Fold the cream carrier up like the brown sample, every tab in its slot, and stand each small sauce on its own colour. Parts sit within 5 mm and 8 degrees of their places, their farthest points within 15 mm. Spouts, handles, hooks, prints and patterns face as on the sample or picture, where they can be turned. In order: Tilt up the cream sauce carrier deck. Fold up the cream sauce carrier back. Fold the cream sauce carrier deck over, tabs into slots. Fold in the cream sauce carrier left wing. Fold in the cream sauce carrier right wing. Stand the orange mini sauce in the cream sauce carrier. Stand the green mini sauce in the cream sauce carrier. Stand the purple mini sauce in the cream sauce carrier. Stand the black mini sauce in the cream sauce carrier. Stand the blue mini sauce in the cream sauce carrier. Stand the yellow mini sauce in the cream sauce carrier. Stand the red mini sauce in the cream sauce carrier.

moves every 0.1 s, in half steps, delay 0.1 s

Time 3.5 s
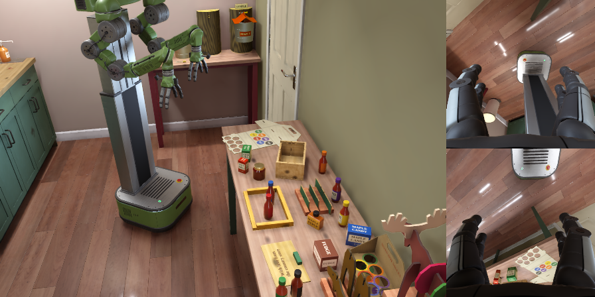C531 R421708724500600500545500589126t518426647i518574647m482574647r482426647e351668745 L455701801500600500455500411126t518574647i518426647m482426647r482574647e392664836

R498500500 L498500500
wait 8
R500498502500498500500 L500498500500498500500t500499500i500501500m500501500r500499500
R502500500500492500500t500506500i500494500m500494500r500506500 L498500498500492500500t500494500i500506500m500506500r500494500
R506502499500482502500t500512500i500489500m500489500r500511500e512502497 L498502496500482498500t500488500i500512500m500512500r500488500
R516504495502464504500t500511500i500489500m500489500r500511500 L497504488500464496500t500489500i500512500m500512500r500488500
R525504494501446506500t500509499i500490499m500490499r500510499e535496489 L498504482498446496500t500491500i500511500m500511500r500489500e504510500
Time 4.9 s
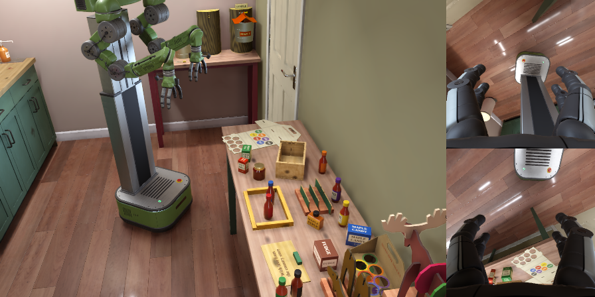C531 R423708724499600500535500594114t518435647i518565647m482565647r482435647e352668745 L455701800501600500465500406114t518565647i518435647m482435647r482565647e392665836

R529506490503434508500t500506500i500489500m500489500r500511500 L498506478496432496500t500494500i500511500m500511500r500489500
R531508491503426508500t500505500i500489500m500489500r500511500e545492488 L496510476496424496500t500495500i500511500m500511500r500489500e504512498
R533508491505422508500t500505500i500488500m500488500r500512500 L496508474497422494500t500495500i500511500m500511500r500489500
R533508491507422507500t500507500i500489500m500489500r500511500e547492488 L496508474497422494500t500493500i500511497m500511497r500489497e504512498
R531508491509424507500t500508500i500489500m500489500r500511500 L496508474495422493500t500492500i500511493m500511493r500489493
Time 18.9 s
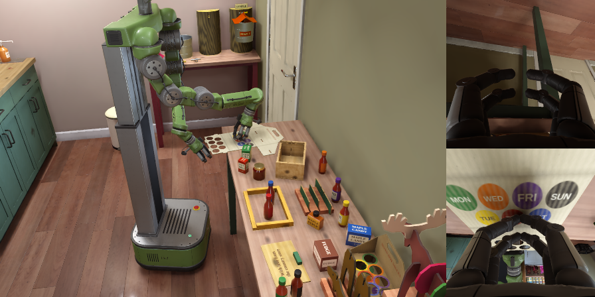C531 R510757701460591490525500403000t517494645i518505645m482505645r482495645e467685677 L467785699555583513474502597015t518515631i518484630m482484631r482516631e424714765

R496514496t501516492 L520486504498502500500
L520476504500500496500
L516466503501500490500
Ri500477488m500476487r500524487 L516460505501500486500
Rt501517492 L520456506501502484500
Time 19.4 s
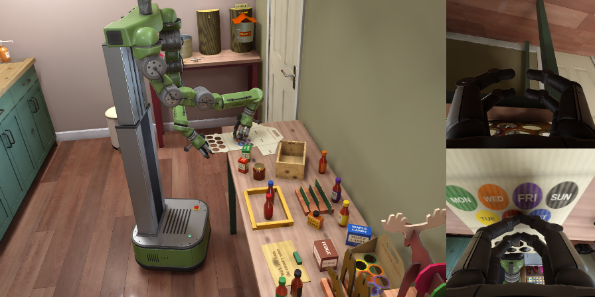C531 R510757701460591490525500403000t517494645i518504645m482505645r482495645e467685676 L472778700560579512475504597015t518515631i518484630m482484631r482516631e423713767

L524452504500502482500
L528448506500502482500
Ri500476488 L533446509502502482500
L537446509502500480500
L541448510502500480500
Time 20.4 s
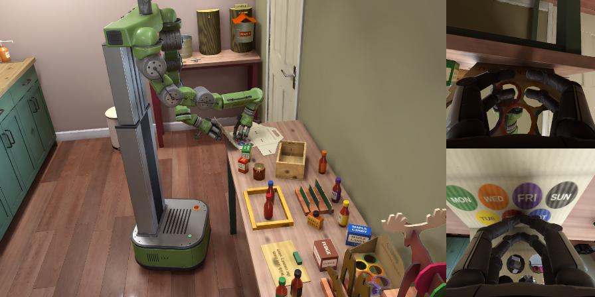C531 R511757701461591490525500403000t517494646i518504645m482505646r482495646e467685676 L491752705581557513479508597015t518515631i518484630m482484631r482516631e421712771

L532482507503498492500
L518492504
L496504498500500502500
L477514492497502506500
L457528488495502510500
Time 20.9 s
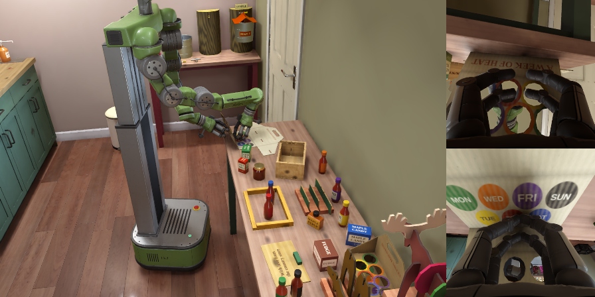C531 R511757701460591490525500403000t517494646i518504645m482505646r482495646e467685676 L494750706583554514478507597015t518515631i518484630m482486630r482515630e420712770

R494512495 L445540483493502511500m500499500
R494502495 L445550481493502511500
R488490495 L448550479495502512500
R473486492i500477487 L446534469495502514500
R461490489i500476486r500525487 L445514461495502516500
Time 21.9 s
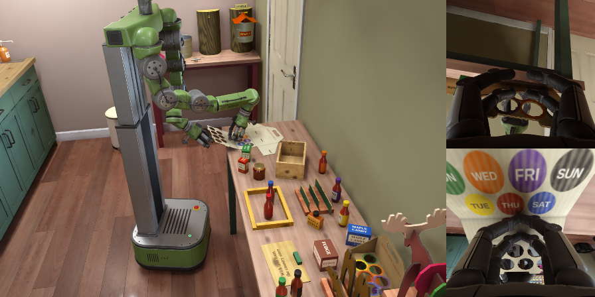C531 R504757699460591489526500403000t517494646i518504646m482505646r482495646e460687674 L473758694573568507479512597015t518515631i518484630m482485630r482515630e425713766

Rm500475486 L539450509504498496500
L549450512507498493500
L555454515507498489500
L561466517509496485500
L563476516510496483500
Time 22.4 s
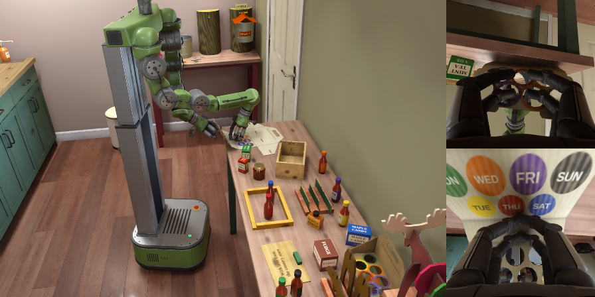C531 R505757700460591489525500403000t517494646i518504645m482506646r482496646e461687674 L485746697577563512479508597015t518515631i518484630m482485630r482515630e423712766

L563490516509496485500m500499501
L557498515507496489500
L541504512505498492500
L526504506
L514502503m500498501
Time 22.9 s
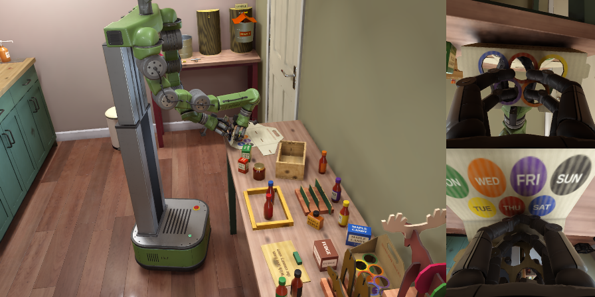C531 R505757700460591489526500403000t517494646i518504645m482506646r482496646e462687674 L499744701583553518476504597015t518515631i518484630m482485630r482514630e422713762

Lr500502501
Li500500501
Lt500501500m500498501
L498500500r500502501
L486498497500500502500i500500501
L469496491498502504500m500497501r500503501
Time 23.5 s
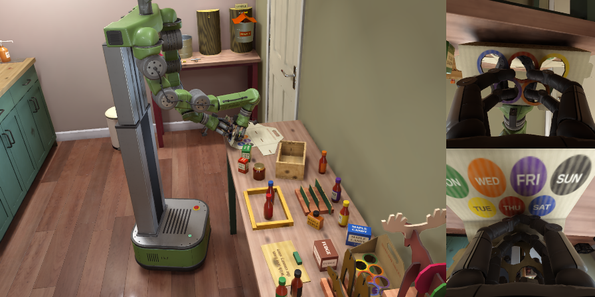C531 R505757700460591490526500403000t517494646i518504645m482506646r482496646e461687674 L499744701583553518477504597016t518516630i518484631m482485631r482515630e422713762

L443494485493502509500
R490518495 L423494481491504515500
R494506495 L417492483486504521500m500499500
R500494496 L421482489483506529500m500501499
R506484497496508500500 L438450501483506537500m500502499r500499499
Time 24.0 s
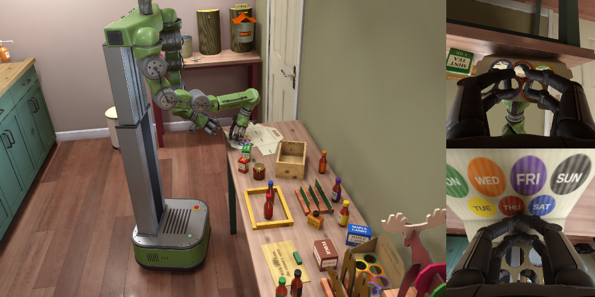C531 R505757700460591489526500403000t518494646i518504646m482506646r482496646e461687674 L482742697576564510479510597015t518516630i518484631m482483631r482517631e423712766

R510476497495520493500 L461420511484504541500
R509482489493538487500r500524486 L502416528490504541500
R508492483489554483500 L539430542499508538500r500499500
R512496477488570479500 L568452548513524533500
R514496473490582477500 L586474550526544526500
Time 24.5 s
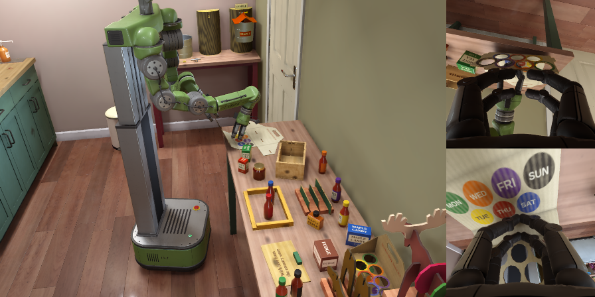C531 R508753697467594495492492401000t518494646i518504646m482506646r482496646e459689671 L482724704549587500482510598016t518516630i518484631m482484631r482516630e420707765

R514498473492588479500 L594490548530562519500e517476447
R516500473496588482500t500514493i500480489m500479489r500520489 L592498544533574515500e530472454
R516498475499588484500t500507497i500490496m500489495r500510495 L593502542531580515500
R512498477501586488500t500502499i500497499m500495498r500503498 L599504541529580515500
R510502479503576492500m500496498 L611510536525576514500
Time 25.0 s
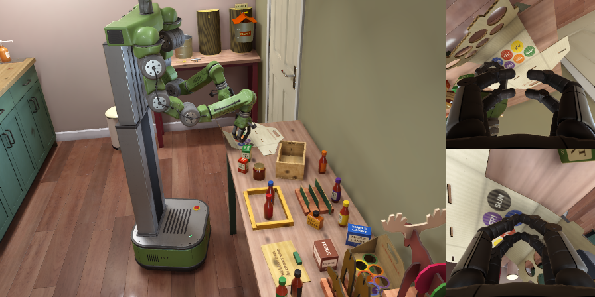C531 R513753691486599510421496439000t518494646i518505646m482506646r482495647e449699663 L507723716532595500544485589016t518516630i518484631m482484631r482516630e426700751

R510508483505560494500t500502498i500497498 L622516529521570516500
R507522489504538496500r500504498 L633524518514558519500
R505532494502520498500 L638530508510548519500
R500528500m500496498 L634538504507540517500
R498520500 L624542501505536516500
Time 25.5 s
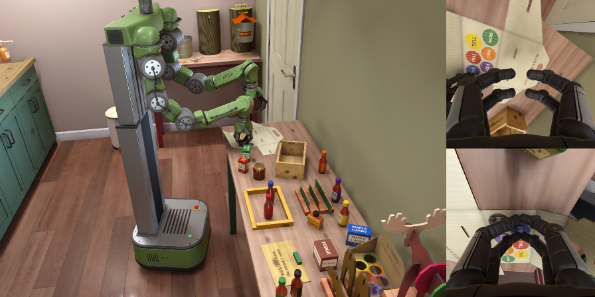C531 R516758687496598517403500474000t518492646i518505646m482506646r482494646e444705660 L542730722514599500586488549016t518516630i518484631m482484631r482516630e457691742

R496514500t500503499i500495499m500494498r500506498 L608558499503530514500
Rt501510496i500486494m500485493r500515493 L593580498501524510500
Rt501516493i500477488m500477487r500523487 L573598496501518506500
Rt500517492i500477487m500476486r500524486 L547606496500512504500
Rr500524486 L521596494500508500500
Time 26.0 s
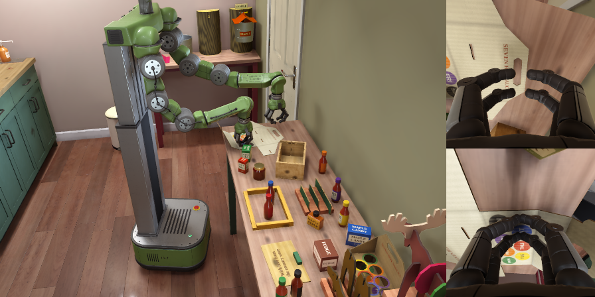C531 R516758688497599516403501475000t518495645i518505645m482505646r482495646e444705660 L567753723500600500596500527016t518516630i518484631m482484631r482516631e493677738

Ri500476487 L505570494
Rm500476487 L499542494
Rt500516493m500475487r500525487 L497522494
hold
Rr500525486
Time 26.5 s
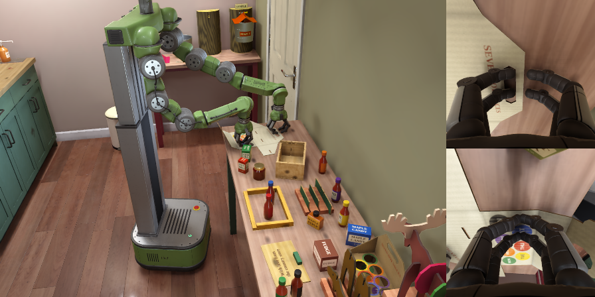C531 R516758688497599516403501474000t518495645i518505645m482505646r482495647e444705660 L568764723501600500597499525015t518516630i518484631m482484631r482516631e496675737

Rm500475486 L498500498
hold
Li500500499
Lt500495500i500505500m500505500r500495500
hold
Ri500475487 Li500505500m500505500r500495500
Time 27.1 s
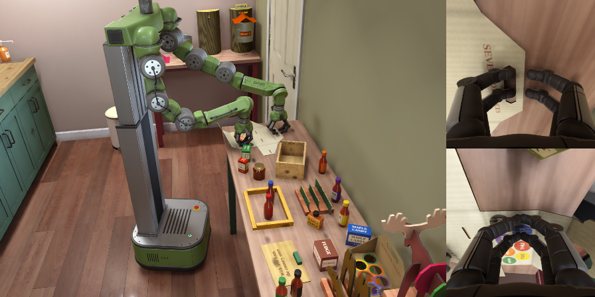C531 R516758688497599516403501474000t518495645i518505645m482505647r482495647e444705660 L568764722501600500597499525013t518515630i518485630m482485630r482515631e496674737

Lt500497500i500499500m500499500r500495500
Lt500502500i500501499m500501499r500499499
Lt500498498i500507496m500506496r500495496
Li500507497m500507497r500495497
L498502500
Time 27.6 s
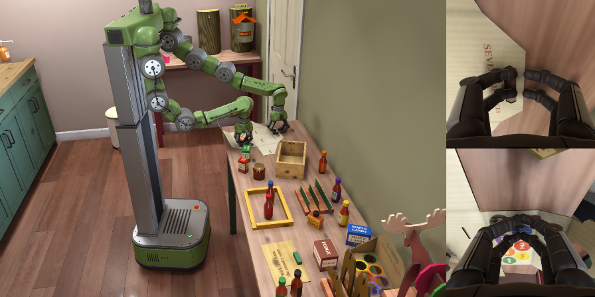C531 R516758688497599516403501474000t518495646i518505646m482505647r482495647e444705660 L568764722501600500597499525007t518511630i518488630m482488630r482511630e496674737

hold
hold
hold
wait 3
L498496502500500498500e490522503
Re500506500 L498486502500500496500e476534504
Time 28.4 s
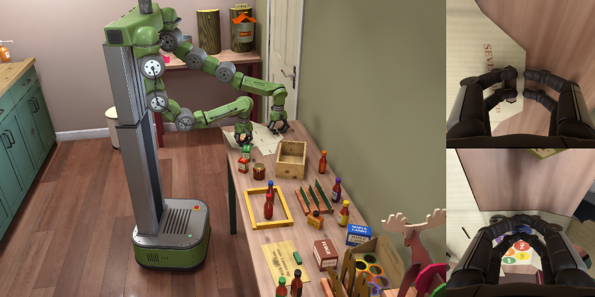C531 R516758688497599516403501474000t518495646i518505646m482505647r482495647e444705660 L568764722501600500597499525007t518511630i518488630m482488630r482511630e497674737

L496466500503500488500i500507497m500507497r500493497
Rt501516492 L494444499506500482500t500497498i500508496m500507496r500492496
L484426497506500476500m500508495
L474414494509500471500t500496498i500509495m500509495r500491495
L461410491509500469500t500496498i500510494m500511494
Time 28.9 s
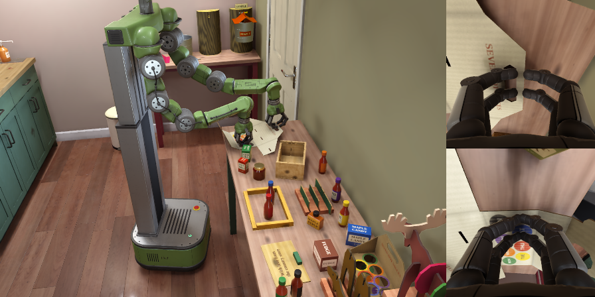C531 R516758688497599516403501474000t518495646i518505646m482505647r482495647e444706660 L566751722517598504595482525007t518511629i518488631m482488631r482511631e483688738

L451414488509500471500i500511493m500512493r500490494
L439422483506500472500t500495498i500513492m500513491r500489494
L429428480506500472500i500514491m500514490r500489494
L422440477508500475500i500515490m500515489r500489494
L416452475508500475500i500516488m500516488r500489495
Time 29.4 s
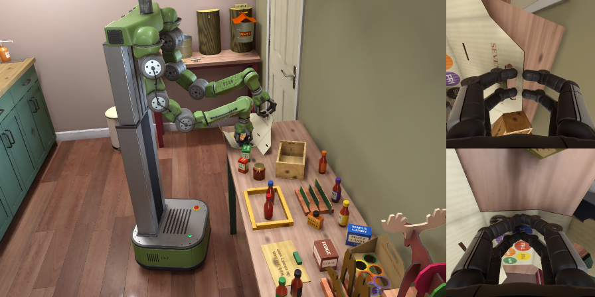C531 R516758688497599516403501474000t518495646i518505646m482505647r482495647e444706660 L552729719544589511586455523006t518509628i518487633m482487633r482510629e459698739

L410468472508500475500i500517487m500518487
L408484472508500475500t500496500i500518486m500519485r500489496
L422500475506500478500
L439510481505500484500t500497502i500519485m500519484r500490498
L463516489503500490500
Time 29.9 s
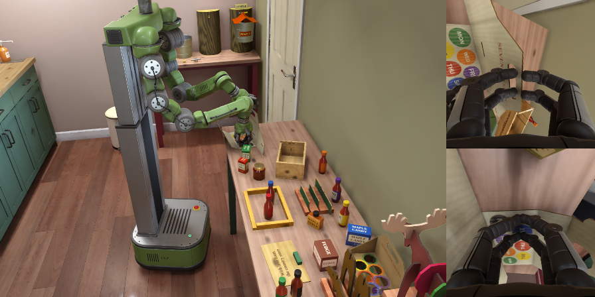C531 R516758688497599516403501474000t518495646i518505646m482505647r482495647e444706660 L531721713564575517572433520004t518508625i518488633m482488633r482509626e435705744

L482518494500500496500t500499504i500518485r500491500
L492516497500500500500
hold
Lt500499505i500518484m500519483r500492501
hold
R494512497i500476487m500476486r500524486
R494498497t500509495i500485492m500484491r500516491 Lt500500506i500519483m500519482r500493502
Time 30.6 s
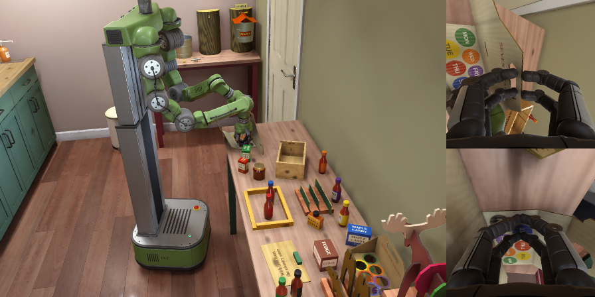C531 R516758688497599516403501474000t518495646i518505646m482505647r482495647e444706660 L527721712568571518569430519004t518508625i518488633m482488633r482509626e431706747

R493478491t500496499i500502498m500501497r500499497
R496444476t500487501i500514501m500513500r500487500
R498412460500498500500t500487501i500515501m500514501r500486501 Li500519482m500520481r500493503
R506392456
R516382459500498502500
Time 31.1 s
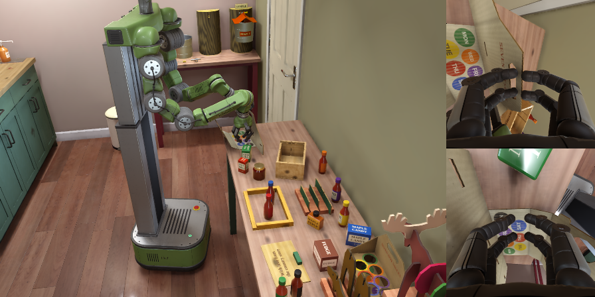C531 R516741680497599517404501474021t518481647i518518646m482517647r482482647e445701658 L527721712568571518569430519004t518508625i518488633m482488633r482509626e431706747

R527390466
R536412477r500499500
R553456497
R567492512
R561510517
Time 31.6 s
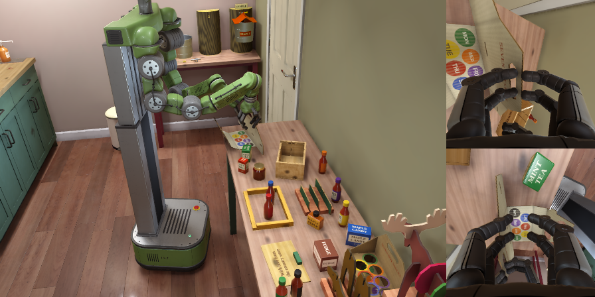C531 R525724676495598517404500473024t518480647i518520647m482519647r482480647e455688657 L527721712568571518569430519004t518508625i518488633m482488633r482509626e431706747

R543512514
R521508508
R508502503
hold
hold
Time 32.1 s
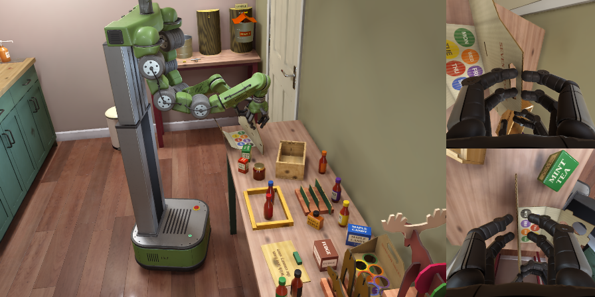C531 R534726679495599516404500473024t518480647i518520647m482519647r482480647e464688659 L527721712568571518569430519004t518508625i518488633m482488633r482509626e431706747

hold
hold
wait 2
R500500498
hold
R500500500
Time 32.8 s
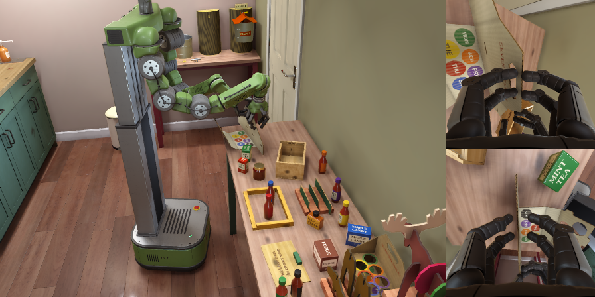C531 R534726678495599516404500473024t518480647i518520647m482519647r482480647e464688659 L527721712568571518569430519004t518508625i518488633m482488633r482509626e431706747

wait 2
R497502514t500503500i500497500m500496500r500504500
R493504530t500506500i500495500m500494500r500506500e497500512
R489508551500498500500e496502520
R486510567t500506500i500495500m500494500r500506500e494506526
R489510559t500506500i500495500m500494500r500506500e496504524
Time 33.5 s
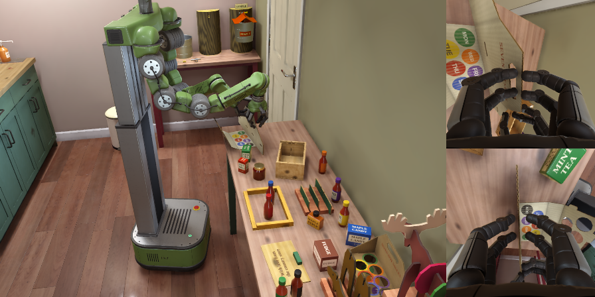C531 R533727687495599516404500472014t518486647i518516647m482514647r482485647e463689663 L527721712568571518569430519004t518508625i518488633m482488633r482509626e431706747

R493506539t500505500i500495500m500494500r500506500e497502516
R496502520t500506500i500495500m500494500r500506500e497502508
Rt500505500i500495500m500494500r500506500e498502502
Ri500495500m500499499
R498502500t500502499i500498499m500495498r500503499
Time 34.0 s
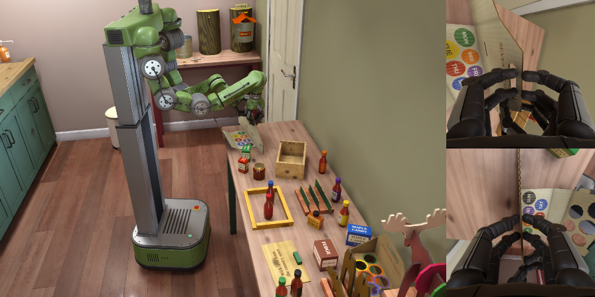C531 R531728694495599516404500472001t518493647i518510647m482509648r482493647e463689665 L527721712568571518569430519004t518508625i518488633m482488633r482509626e431706747

R498510500t500513493i500482491m500479489r500519490
R500518500t500524485i500468479m500464477r500533477
Rt500530480i500460470m500457467r500541468
R498514498500500500500t500528481r500539470
hold
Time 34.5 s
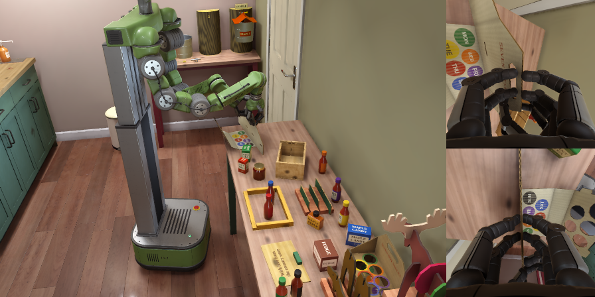C531 R531729694496599517404501472000t518496646i518508646m482508646r482496646e463690665 L527721712568571518569430519004t518508625i518488633m482488633r482509626e431706747

Ri500461472m500458470
L502500500500500500500
hold
hold
hold
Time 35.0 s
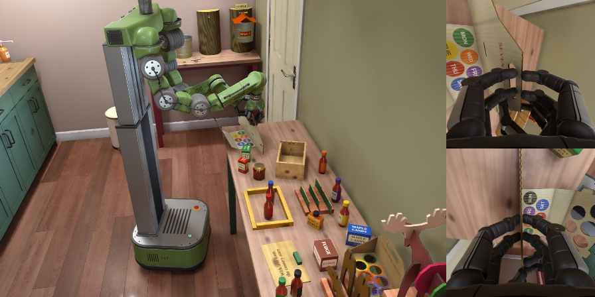C531 R532729694496598517404501472000t518496645i518508645m482508646r482496646e463690665 L528721712568571518568429519004t518508625i518488633m482488633r482508626e431706747

hold
L498500500500500500500
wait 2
Rt500527481i500462472m500459470r500538470
Rt500526481i500463472m500460470r500537470
Rt501527482i500462472m500459470r500538471 Lt500500502i500512490m500512490r500496501
R496514498 Lt500500501i500501499m500501499r500499500
Lt500501500i500499500m500499500r500501500
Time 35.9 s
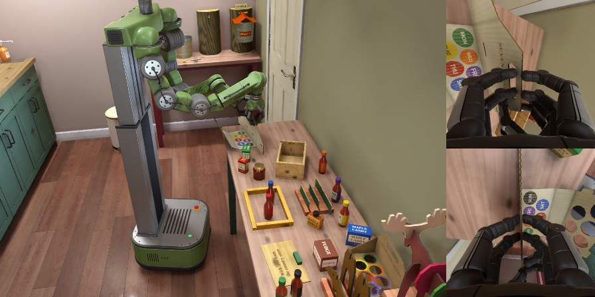C531 R532729694496598517404501472000t518496645i518508645m482507646r482495646e463690665 L528721712568571518568429519004t518508625i518487633m482487633r482508626e431706747

L496498498498500504500t500502501i500498500m500498500
L484494495t500503501i500497500m500497500r500502501
L465488489t500503501i500496499m500496499r500503501
L445484485494496499500t500503502i500498498m500498498r500504502
R496514498 L433486482484484499500t500503503i500500498m500500498r500504503
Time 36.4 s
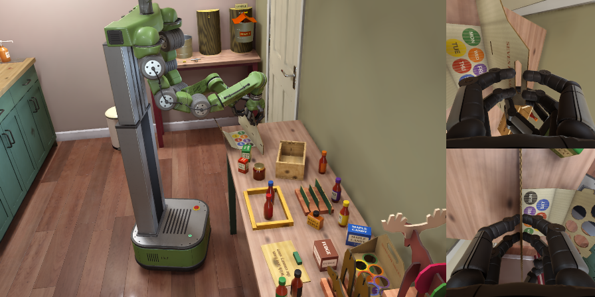C531 R532729694496598517404501472000t518496645i518508645m482507646r482495646e463690665 L522719710567572517569431520011t518511627i518484633m482484633r482511627e430706747

L431494482470470497500t500503503r500503503
L437504484454456498500r500502502
L443510487444446497500
L449512489440440497500t500501501
L449512489440438499500
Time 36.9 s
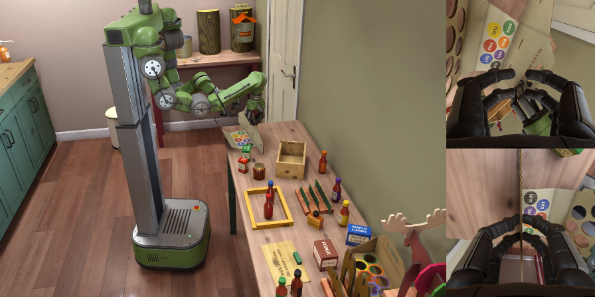C531 R532729695496598517404501472000t518496645i518508645m482507646r482495646e463689665 L505719706564576513551446566014t518514630i518484631m482484631r482514630e425706753

L449512489444438501500
L449512489446440501500
L449512489446438501500
L445516489448440501500
L435524486454446502500
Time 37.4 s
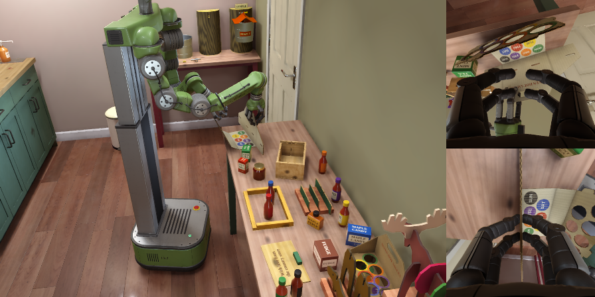C531 R532729695496598517404501472000t518496645i518508645m482507646r482495646e463689665 L491723704558581506500492600014t518515631i518484631m482484631r482514630e422709758

L429532484466458501500
L429540480482478498500
L449548483494492495500
L484560495501498494500
L510564503503500494500
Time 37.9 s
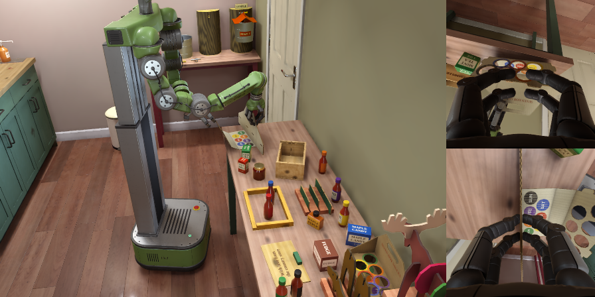C531 R532729694496598517404501472000t518496645i518508645m482507646r482495646e463689665 L475733700559581504475513596014t518515631i518484631m482484631r482514630e422710766

L520560506502500496500
L518546506500500496500
L512526503
L504510500
hold
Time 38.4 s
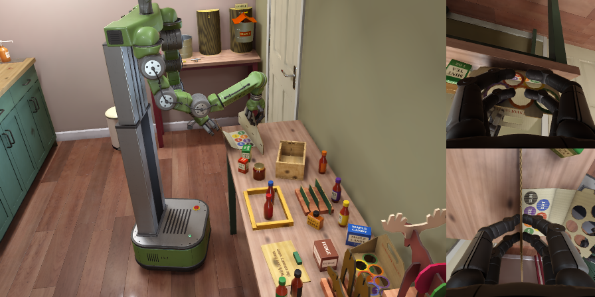C531 R532729695496598517404501472000t518496645i518508645m482507646r482495646e463689665 L480746701562578506475513596014t518515631i518484631m482484631r482514630e421712770

hold
R492516497 L508500503508500495500
R490518495 L517498508515500489500
L529494509514498483500
L539492511510498477500
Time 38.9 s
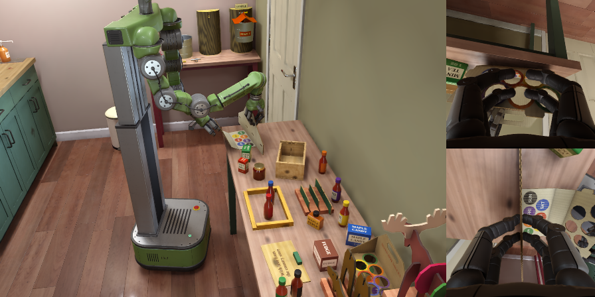C531 R532729694496598517404501472000t518496645i518508645m482507646r482495646e463690665 L482745702566574510476508597014t518515631i518484631m482484631r482514630e421712769

L549490514510498473500
L553490515513498471500
L559494515510498473500m500501500
L561498517510498477500
L563498518507498487500
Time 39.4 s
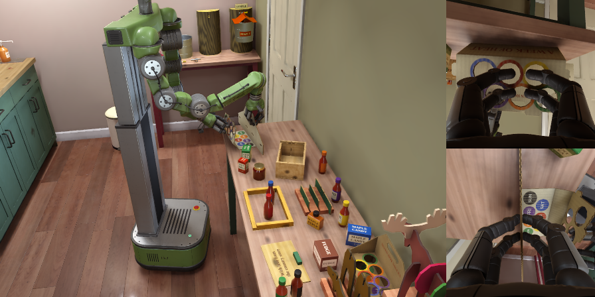C531 R532729694496598517404501472000t518496645i518508645m482507646r482495646e463690665 L497743706582555518475504597014t518515631i518484631m482485631r482514630e420713767

L563498520504496498500
L559498517501496512500r500501501
L553498515498498524500m500499500
L543500512493500534500
Rt500527483i500461472 L533504509490500541500i500499500
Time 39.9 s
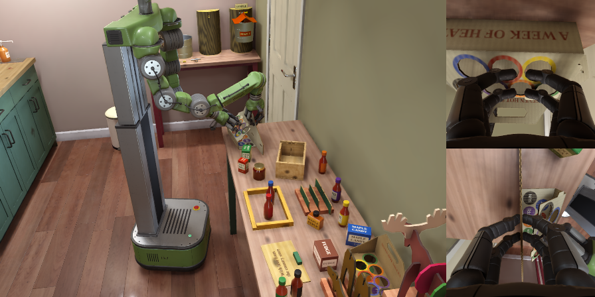C531 R532729694496598517404501472000t518496645i518508645m482507646r482495646e463690665 L513743711574564521473500596013t518515631i518486630m482485630r482515631e420714758

L518512504488498549500
L502516498485498551500
L490520495486500549500
L486524495488500543500
L488524497489500537500m500499501r500501500
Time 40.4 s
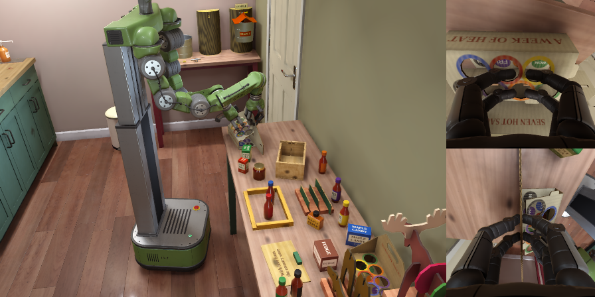C531 R532729694496598517404501472000t518496645i518507645m482507646r482495646e463690665 L513747711543590512473500596014t518515631i518485630m482486630r482514630e428713749

L492522497491500533500m500498502
L496514498496500520500
L498506498499500508500m500497502
Rt500528481m500458469r500539470
Lm500496503r500502501
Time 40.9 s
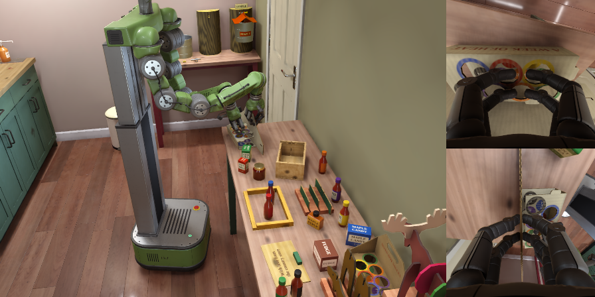C531 R532729694496598517404501472000t518496645i518507645m482507646r482495646e463690665 L512750711525597507473500596013t518515631i518485630m482487629r482514630e434712746

hold
Lm500495503
L504502500500500502500
R492518497 L510500503500500504500m500494503
R492518497500502502500 L514500505499500506500r500501502
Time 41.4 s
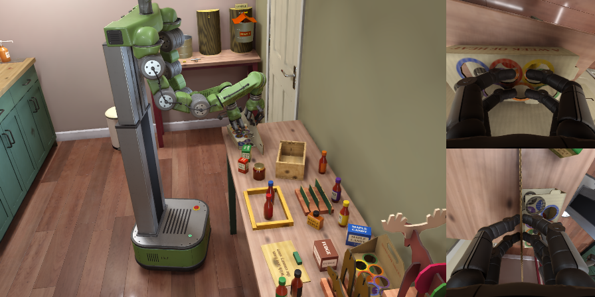C531 R532729694496598517404501472000t518496645i518507645m482507646r482495646e463690665 L512750711523597507473500596014t518515631i518485630m482486630r482515630e435712745

L514502505497500506500r500500501
L510506503497500508500
L508510503499500510500
L508514503499500510500m500495503
L508518503499500508500r500501501
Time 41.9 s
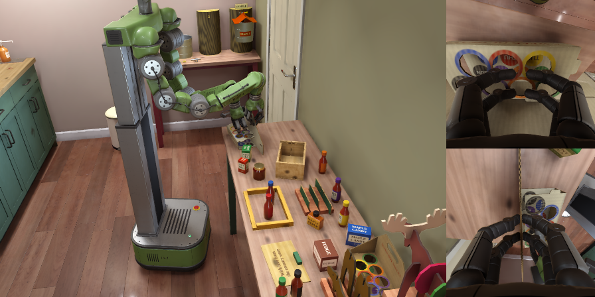C531 R531729694497598517404502473000t518495645i518507645m482507646r482495646e463690665 L514750711517598504473500596014t518515631i518485630m482486629r482514630e439711744

L506522503
L508524505502500504500m500494505
hold
L508512503m500495504
L510508503
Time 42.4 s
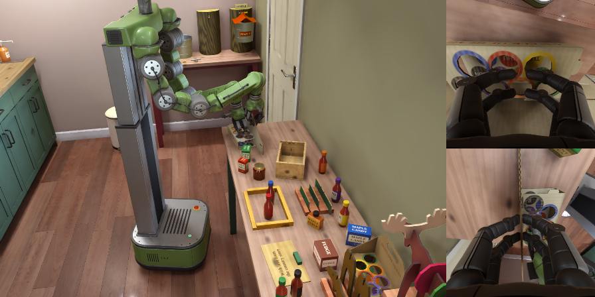C531 R531729694497598517404502473000t518495645i518507645m482507646r482495646e462690665 L515752712514599503474500596014t518515630i518485630m482485630r482515631e441711743

L510504503i500500501
L510502503m500495504
L510502503i500500501
L510502503
hold
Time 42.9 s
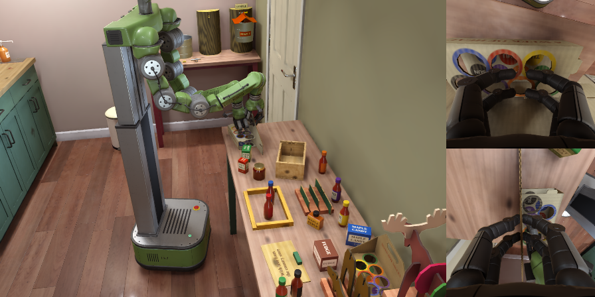C531 R531729694497598517404502473000t518495645i518507645m482507646r482495646e462690665 L516751712513599503474500596014t518515631i518485631m482485631r482515631e442710743

hold
hold
L496502498t500501501i500498500m500493503r500502500
L488498497
L488486497t500502500m500494502
R494516497 L490470499500502502500m500496501
